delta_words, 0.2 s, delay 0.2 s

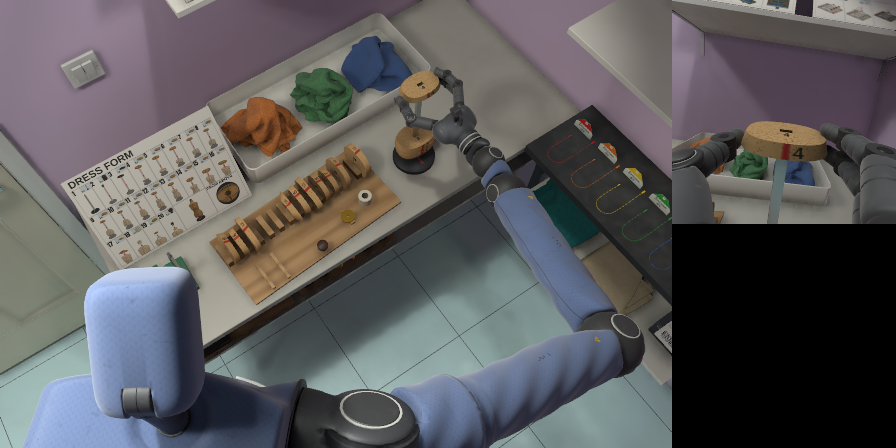R 144 1347 1056, -54 0 84, 84 -8 54, 97, tips 0 -62 177, 15 56 178, -15 59 178. Base. Camera 1668, -5 89 45, 100 5 0

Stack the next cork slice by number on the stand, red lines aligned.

R down 10 close 15t500506500i500495500m500494500 B500500500
